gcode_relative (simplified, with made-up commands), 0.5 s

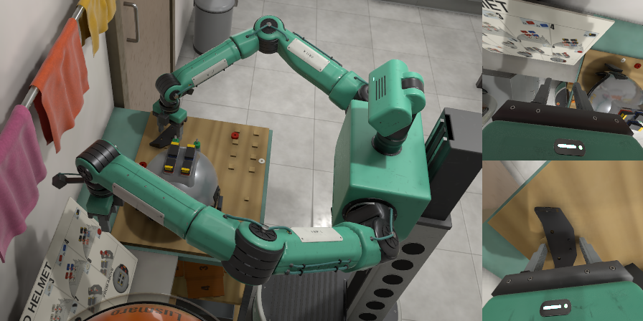R 695 -239 41, -1 0 -100, -93 38 1, 67. L 705 316 312, 0 0 -100, 4 -100 0, 45. Base. Camera 388 966 1350, 3 -66 -75, -98 -15 10

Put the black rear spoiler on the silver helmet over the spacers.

T1 G91 G1 X0.0 Y0.0 Z0.0 A0.0 B0.0 C0.0 S46.8
